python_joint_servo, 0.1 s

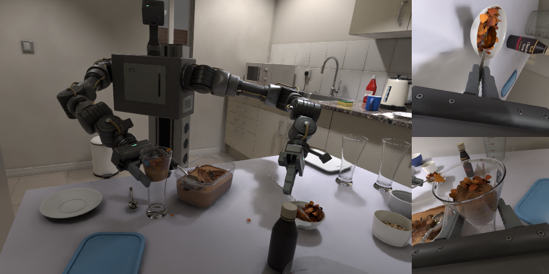R joints 73 -18 -80 50 -23 -3 -112, 604 339 112, 28 88 -38, 95 -30 0, 60. L joints 118 109 -119 100 -44 4 -23, 426 663 64, 73 -9 -68, 65 -20 73, 7. Torso joints 601. Camera 1111 634 404, -91 -30 -29, -33 94 6
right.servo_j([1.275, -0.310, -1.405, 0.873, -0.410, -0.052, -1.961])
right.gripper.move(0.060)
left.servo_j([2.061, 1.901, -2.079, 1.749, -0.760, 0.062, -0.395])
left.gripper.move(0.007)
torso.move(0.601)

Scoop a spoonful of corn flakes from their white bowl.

right.servo_j([1.275, -0.310, -1.404, 0.872, -0.410, -0.051, -1.960])
right.gripper.move(0.050)
left.servo_j([2.005, 1.826, -2.004, 1.749, -0.889, -0.003, -0.438])
left.gripper.move(0.000)
